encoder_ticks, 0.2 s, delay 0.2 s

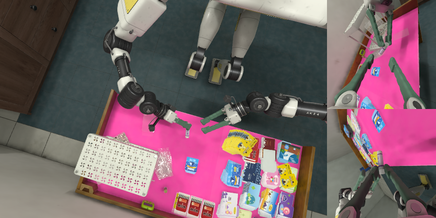R joints 76 34 -35 103 -71 -8 -33, 592 -87 173, 10 77 -64, -31 -58 -75, 17. L joints 104 38 -109 123 16 -41 -173, 571 -2 189, 58 -67 -47, -70 -11 -71, 50. Torso joints 156. Camera 709 -171 1080, -18 -5 -98, -28 96 0
2908,2438,1648,3219,1242,1962,1669,17,3228,2482,805,3446,2228,1577,82,50,156

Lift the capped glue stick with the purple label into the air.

2883,2421,1675,3277,1247,1919,1875,1,3309,2428,689,3428,2321,1557,87,50,155
